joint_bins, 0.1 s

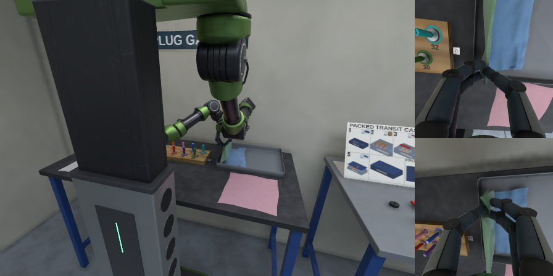R joints 3 35 66 50 -92 87, 718 -153 118, 21 16 -96, 4 -99 -15, 0, tips 0 -3 144, 12 18 146, -12 10 146. L joints -37 22 91 26 -81 127, 525 -152 119, 17 1 -99, 0 -100 -1, 0, tips 0 6 145, 12 -6 147, -12 -8 146. Torso joints 696. Base. Camera -486 -344 577, 89 26 -38, 28 -96 1

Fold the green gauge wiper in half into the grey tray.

130 128 124 128 129 124 0 128 128 128 128 128 128 128 128 128 126 129 123 128 132 128 0 128 128 128 128 128 128 128 128 128 128 128 128 128
